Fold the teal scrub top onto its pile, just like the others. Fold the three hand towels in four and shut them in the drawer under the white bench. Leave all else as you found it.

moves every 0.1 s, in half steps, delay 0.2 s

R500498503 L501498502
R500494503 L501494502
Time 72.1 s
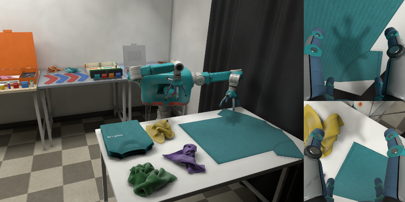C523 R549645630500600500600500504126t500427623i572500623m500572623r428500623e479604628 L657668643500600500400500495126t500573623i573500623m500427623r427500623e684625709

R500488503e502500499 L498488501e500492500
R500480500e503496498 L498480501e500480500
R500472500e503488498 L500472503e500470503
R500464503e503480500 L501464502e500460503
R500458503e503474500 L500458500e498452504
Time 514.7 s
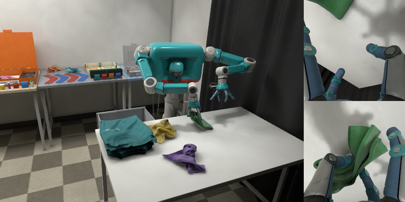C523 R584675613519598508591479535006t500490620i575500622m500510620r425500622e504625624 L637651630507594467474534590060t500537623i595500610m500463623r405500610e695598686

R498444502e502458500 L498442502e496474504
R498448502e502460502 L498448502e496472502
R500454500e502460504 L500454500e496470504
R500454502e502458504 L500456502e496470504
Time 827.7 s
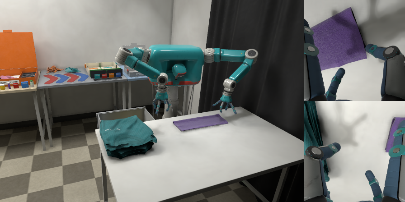C523 R518657598500600500595500470069t500459623i590500614m500541623r408500612e456572613 L647681646494600497577507563058t500536623i592500612m500464623r404500608e695582682

R447484515500476500500 L491518516497530501500e500510496
R452486514500478500500 L492518514497528501500e499514495
R458486512500480500500 L493518512497524501500e499514495
R469490510499484502500 L495512509497518501500e497508494
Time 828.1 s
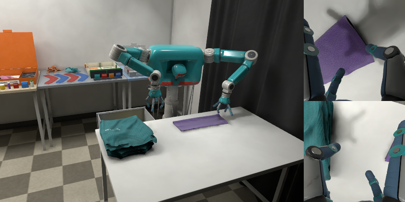C523 R508654601501600500599499485069t500459623i590500614m500541623r408500612e446568618 L645685649493600497588508546058t500536623i592500612m500464623r404500608e695584680

R477492507499490502500 L496508507500512500500e499506495
R488494505 L498502503500506500500
hold
R500498500
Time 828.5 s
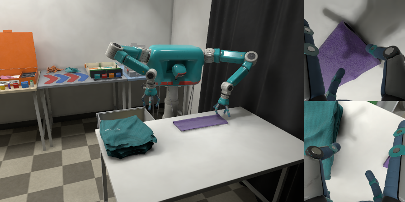C523 R503653602500600500600500493069t500459623i590500614m500541623r408500612e441567622 L645687650492600497592508537058t500536623i592500612m500464623r404500608e694585679

hold
hold
hold
L503508499
L504516498
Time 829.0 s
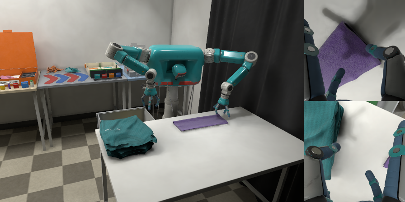C523 R503653602500600500600500493069t500459623i590500614m500541623r408500612e441567621 L645687650492600497592508537058t500536623i592500612m500464623r404500608e695585679

L502520497
L500520496
L502520497
L501520498
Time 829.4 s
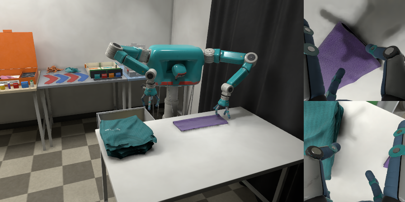C523 R503653602500600500600500493069t500459623i590500614m500541623r408500612e441567621 L645691649492600497592508537058t500536623i592500612m500464623r404500608e694588678

L501520498
L500520500
L502520501
L499518502
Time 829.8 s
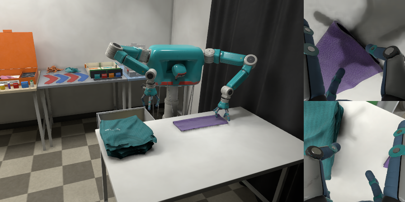C523 R503653602500600500600500493069t500459623i590500614m500541623r408500612e441567621 L645696648492600497592508537058t500536623i592500612m500464623r404500608e693592676

L499510502
hold
Lt500498500m500503500
Lt500492498i503500498m500512497r503500502
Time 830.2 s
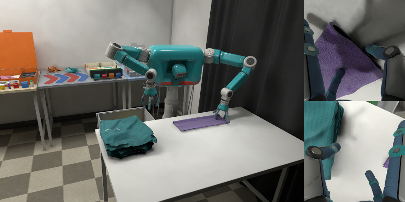C523 R503653602500600500600500493069t500459623i590500614m500541623r408500612e441567621 L645699648493600497592508537058t500536623i592500612m500464623r404500608e693593676

Lt500485495i501500500m500521493r505500504
Lt500481494i497500502m500526490r505500504
Lt500491498i493500505m500512497r505500504
Lt500502503i492500506m500496504r505500504
Lt500506504i499500501r503500502
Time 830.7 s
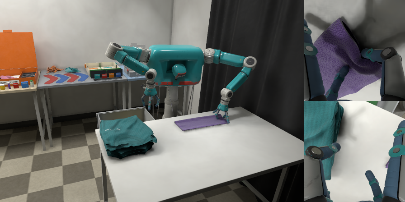C523 R503653602500600500600500493069t500459623i590500614m500541623r408500612e441567621 L645699648492600497592508537022t500520618i590500614m500484617r408500612e693594675

Lt500507503i506500496m500489505r499500499
L500498500t500507502i511500492m500489503r494500495
Lm500490502
Lt500506501m500491502
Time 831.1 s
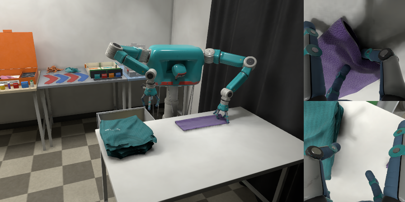C523 R503653602500600500600500493069t500459623i590500614m500541623r408500612e441567621 L645699649492600497592508537035t500526622i589500615m500477621r410500613e693594676

Lt500506501i504500496m500492502
Lm500493502r498500499
Lt500505501m500494502
Lt500498500i501500499m500503500
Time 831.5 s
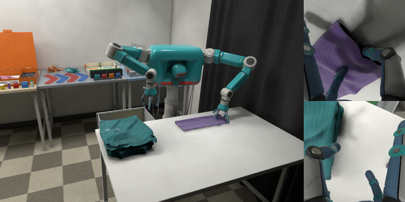C523 R503653602500600500600500493069t500459623i590500614m500541623r408500612e441567621 L645699648492600497592508537046t500529623i595500610m500470623r405500609e693593676

Lt500489497i498500502m500516495r503500503
Lt500481493i496500503m500527488r505500504
Lt500481492i495500504m500528487r506500505
Lt500490496i495500504m500514494r506500505
